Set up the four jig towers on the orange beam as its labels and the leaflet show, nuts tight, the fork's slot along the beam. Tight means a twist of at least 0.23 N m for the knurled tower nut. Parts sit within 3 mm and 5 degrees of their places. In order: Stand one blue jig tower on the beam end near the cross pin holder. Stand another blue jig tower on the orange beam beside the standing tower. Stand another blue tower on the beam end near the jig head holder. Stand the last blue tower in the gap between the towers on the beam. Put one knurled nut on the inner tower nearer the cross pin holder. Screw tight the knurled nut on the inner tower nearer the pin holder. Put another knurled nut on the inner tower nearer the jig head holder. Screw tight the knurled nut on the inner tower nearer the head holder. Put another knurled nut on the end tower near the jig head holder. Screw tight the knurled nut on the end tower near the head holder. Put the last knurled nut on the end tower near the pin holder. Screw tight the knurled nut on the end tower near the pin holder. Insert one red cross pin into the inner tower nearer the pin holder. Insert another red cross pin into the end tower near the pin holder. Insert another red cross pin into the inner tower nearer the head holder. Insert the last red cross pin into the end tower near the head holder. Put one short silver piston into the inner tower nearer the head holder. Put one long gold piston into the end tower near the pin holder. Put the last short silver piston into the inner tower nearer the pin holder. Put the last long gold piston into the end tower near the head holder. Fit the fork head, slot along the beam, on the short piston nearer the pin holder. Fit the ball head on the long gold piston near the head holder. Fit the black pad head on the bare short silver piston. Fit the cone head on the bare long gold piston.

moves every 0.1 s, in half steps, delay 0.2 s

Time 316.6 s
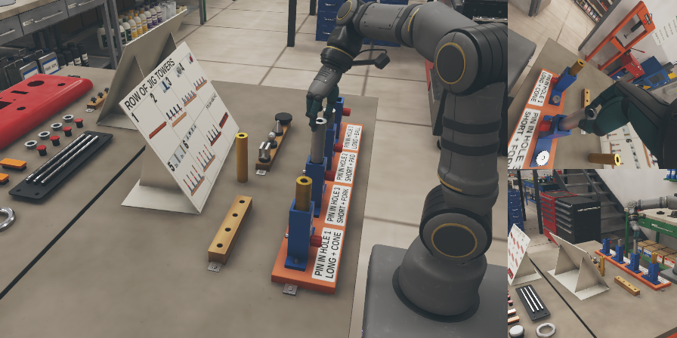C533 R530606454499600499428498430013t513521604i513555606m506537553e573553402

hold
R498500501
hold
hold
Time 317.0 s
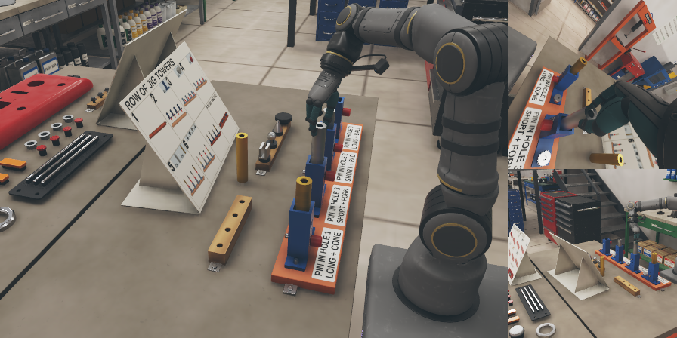C533 R530608454499600499428499430013t513521604i513555606m506537553e573553402

hold
R500508500
R500520500
R500526500
R498524501
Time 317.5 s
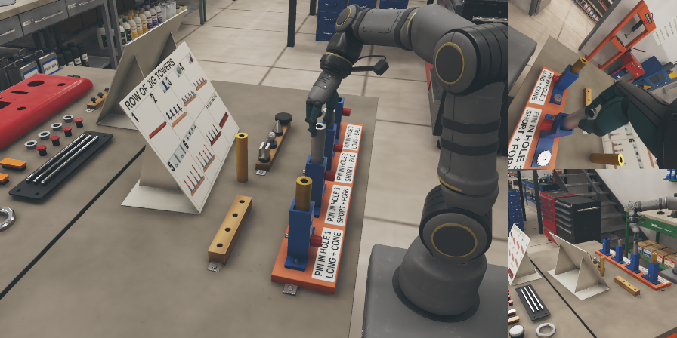C533 R530609454499600499428499430013t513521604i513555606m506537553e573553402

R498514501
Rt500521493i504477491
hold
R500500500
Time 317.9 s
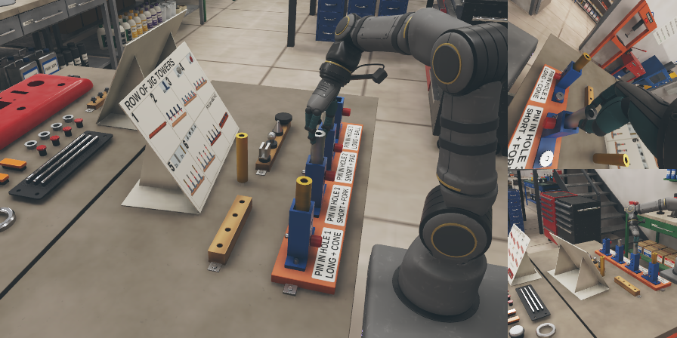C533 R530612454499600499428498430013t513521604i513555606m506537553e572553402

hold
hold
Rt502513497i500484495
Rt501503499i499496499
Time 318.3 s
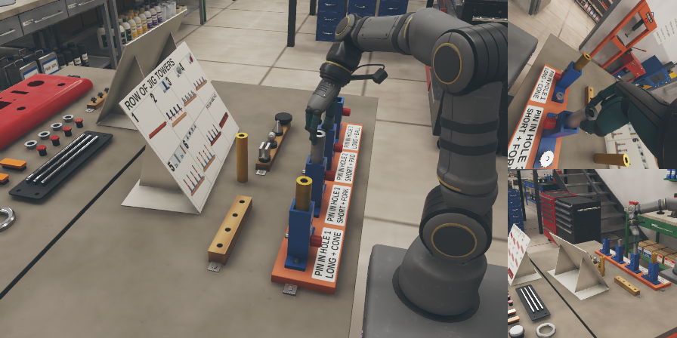C533 R530612454499600499428498430012t510522604i516555606m506537553e572553402

Rt501499500i500501500
Rt501499500i501502500
Rt501499500i501502500
R498496501t500498500i500502500
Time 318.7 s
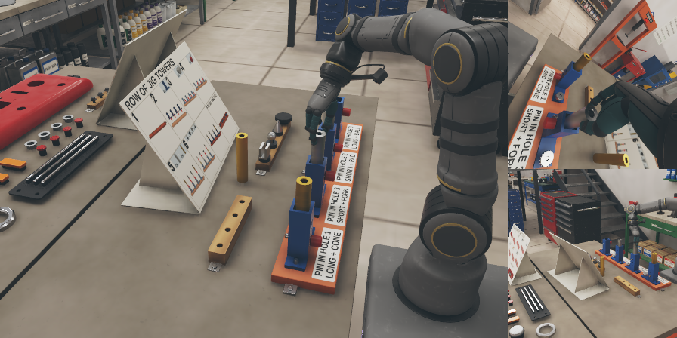C533 R530612454499600499428499430016t510519604i516557606m506537553e572553402

R493484504t501494500i500507500m500500502
R487474510500504500500t501489500i498511499m500500505
R468480524500512500500t502488500i498513499
R449496539499520498500m500500505
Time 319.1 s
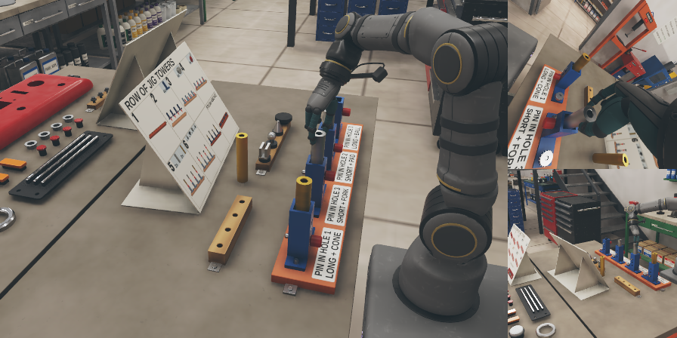C533 R529610454499600499428499431024t511514604i516564606m506537555e572553402

R425514558499528498500i498504500m500500504e422520532
R407526571500532500500m500499504
R397532577502536499500i499500500
R395536581502538499500
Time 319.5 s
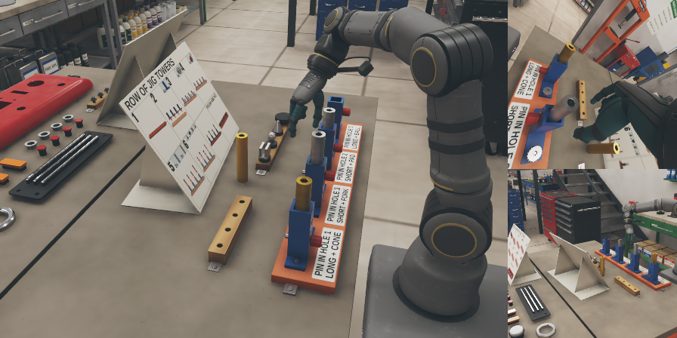C533 R519611462500600498419499441036t513506604i513573605m506537561e562556407

R395536581502540499500
R395536581503540501500
R400534575503536501500
R414534567501532502500
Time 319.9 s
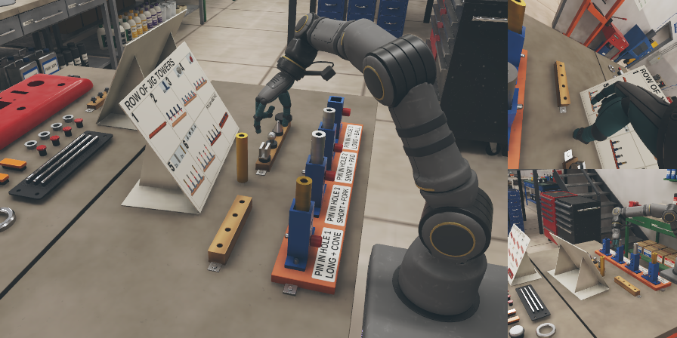C533 R502617475501600499409500460037t513505604i513572605m506536562e549564415

R436534549501524502500
R458534532501516502500
R480524517
hold
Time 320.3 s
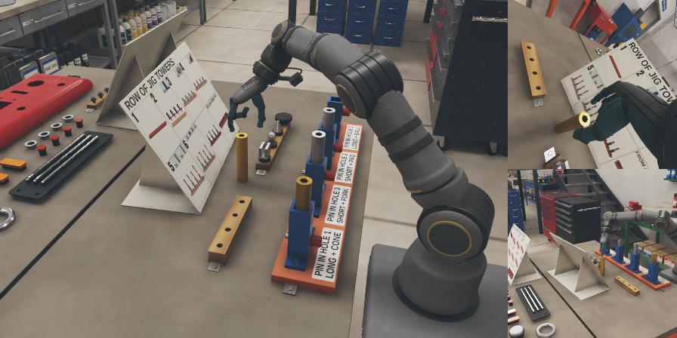C533 R490622485501600499404500474037t513505604i513572605m506536562e542572422

R498504504501502502500
hold
hold
hold
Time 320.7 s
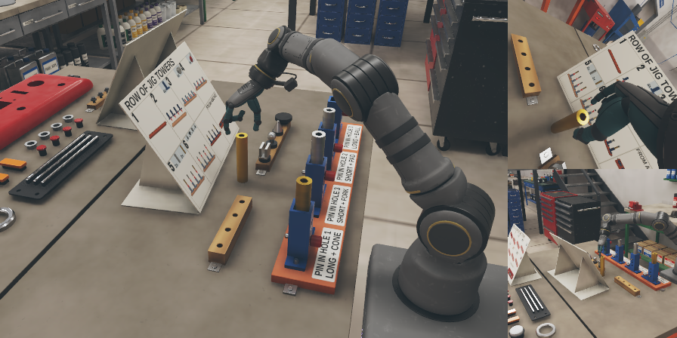C533 R489624486500600499403500475037t513505604i513572605m506536562e542573423

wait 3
R500518500t500506500i500495500
R500534500e489508497
R499540498t500506500i500495500
R500532500t500505500i500496500
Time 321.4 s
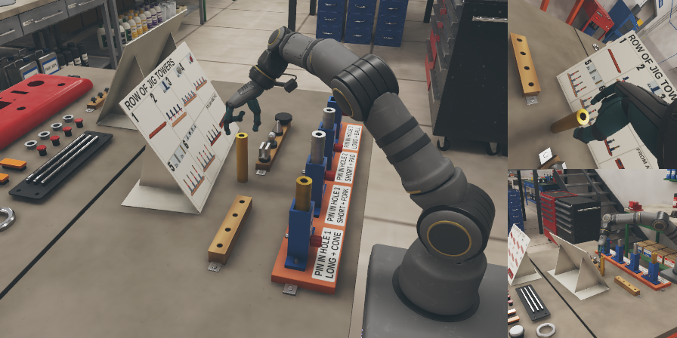C533 R489626486500600499403500475031t513509604i513569605m506536562e541573423

R500518500t500505500i500495500
Rt500501500i500498500
Rt500503500i500495500
Rt500500501i500501500
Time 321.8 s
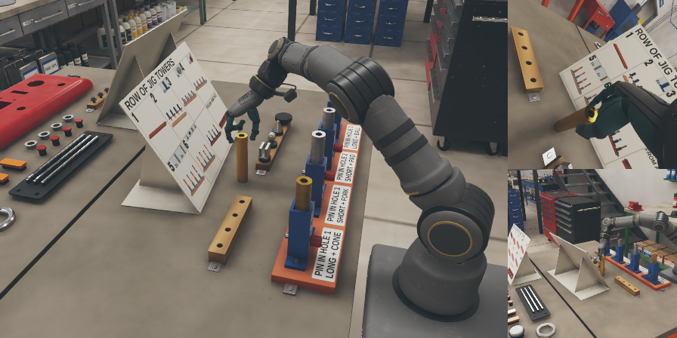C533 R489630486500600499403500475024t513514604i513564605m506536562e540574422

Ri500501500
Rt500499500
Rt500505500i500493500
Rt500511499i500488500
Rt500513500i500488500
Rt500503499i500497499
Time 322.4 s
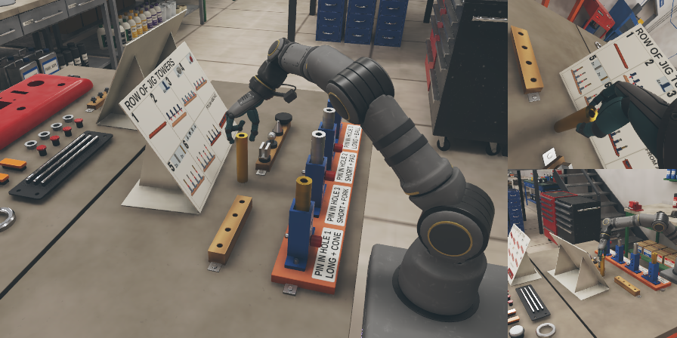C533 R489630486500600499403500475017t513518605i513559605m506536562e540574422

Rt501509498i502491497m500500499
Rt502517495i503483494m500500497
Rt502521493i503480493
Rm500500497
Rt502521493i503479493m500500497
hold
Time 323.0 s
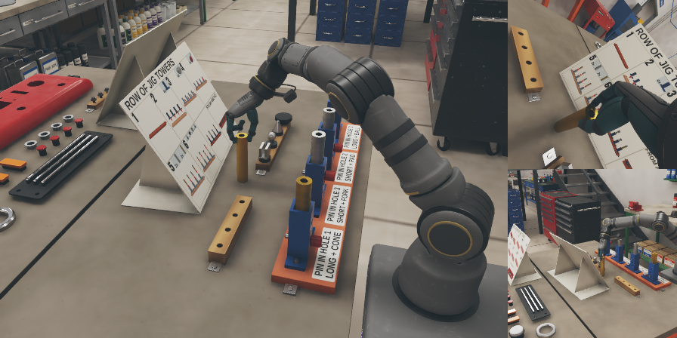C533 R489631486500600499403500475012t513522604i513556605m506536559e540574422

Rm500500497
hold
hold
Ri503479492m500500498
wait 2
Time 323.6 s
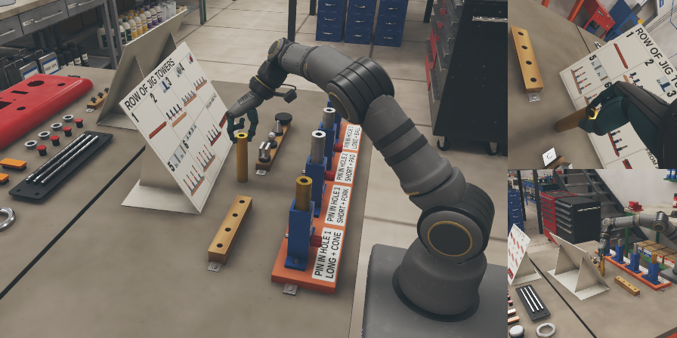C533 R489630486500600499403500475012t513522604i513556605m506536555e540574422

R500490500m500501499
R500480500
R500462500
R502444499
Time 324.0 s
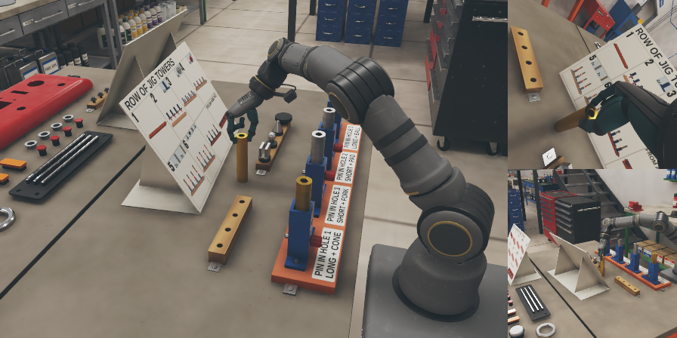C533 R489630486500600499403500475012t513522604i515556605m506537554e540574422

R504432495
R506420490
R510406485
R511394479t504521493m500501499
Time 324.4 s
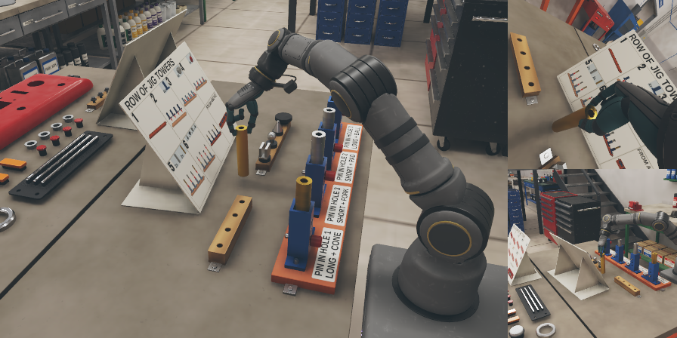C533 R489622485500600499403500475012t513522604i515556605m506537553e542572422

R513386478
R515384477
R515382477
R513388478
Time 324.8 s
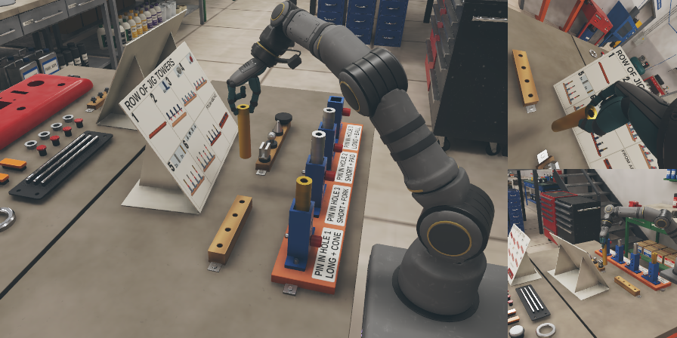C533 R491606482500600500403500475013t514522604i515556605m506538552e546568420

R509418483
hold
hold
R502494499500500500500
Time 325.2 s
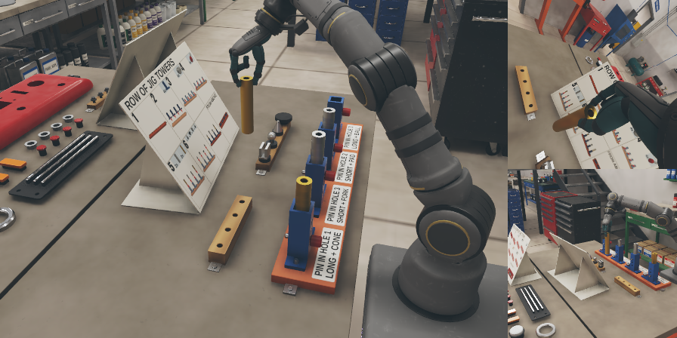C533 R493589479500600500403500476013t514522604i515556605m506538552e548567421

hold
hold
B499498500
B495491500
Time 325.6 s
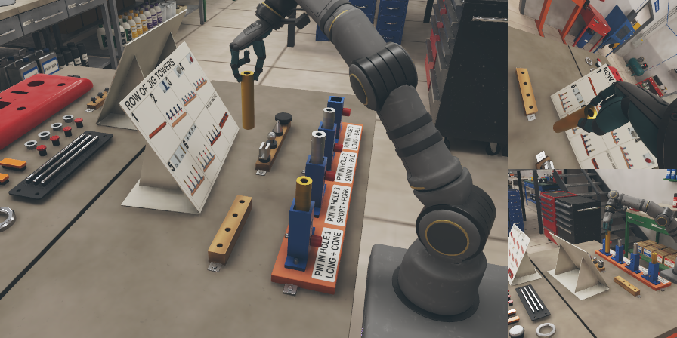C533 R493589479500600500403500475013t514522604i515556605m506538552e548567421

B489481500
R505496504 B483471500
B478462500
R504498502 B474454500
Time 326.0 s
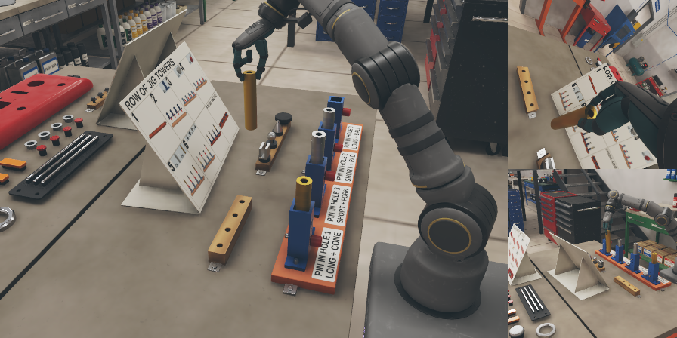C533 R497589483500600500403500475013t514522604i515556605m506538552e554567427

B471448500
B468444499
B467441499
B466440500
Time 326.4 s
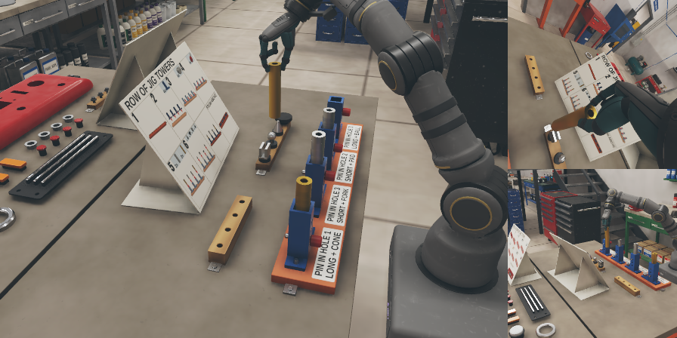C533 R513589499500600500403500475013t514522604i515556605m506538552e571567443

R500496500 B467441500
B468444500
B471449500
B475455500
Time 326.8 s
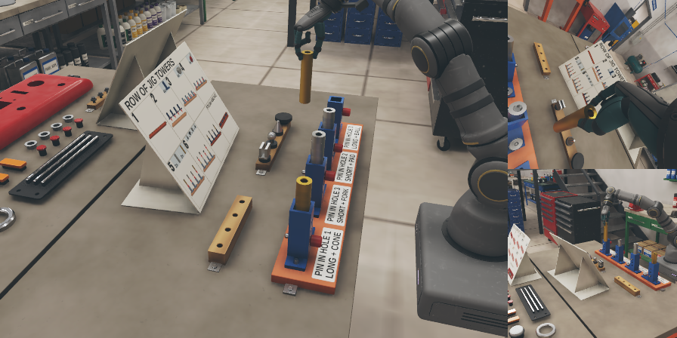C533 R534589519500600500403500476013t514522604i515556605m506538552e591567463

B479463500
B484472500
B490482500
hold
